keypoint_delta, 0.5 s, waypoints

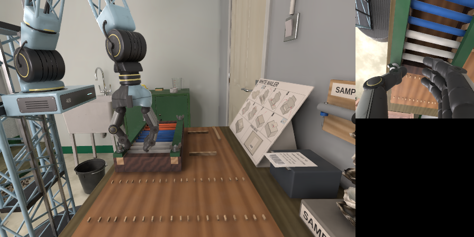R -137 217 534, 0 100 0, 99 0 11, 37, tips 0 -32 176, 30 28 178, 0 29 178, -30 29 178. Camera 322, -1 27 96, 100 5 0

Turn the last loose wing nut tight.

R462500479502501499502500499t500500500i500500500m500500500r500501500
